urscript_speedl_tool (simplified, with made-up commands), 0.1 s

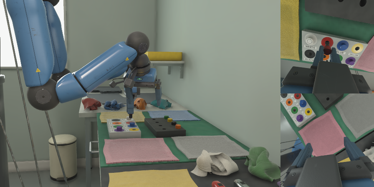R 17 177 991, 12 88 45, 97 0 -25, 94. L -46 290 1329, 0 100 0, 19 0 -98, 23. Base. Camera 1181, 0 15 99, 100 -1 0

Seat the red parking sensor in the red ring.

right: speedl(in_tool([0.000, 0.000, 0.000, 0.00, 0.00, 0.00]), a=5)
right: rq_move(0)
left: speedl(in_tool([-0.007, -0.007, 0.043, 0.00, 0.00, 0.00]), a=5)
left: rq_move(255)
set_base([0.000, 0.000, 0.00])
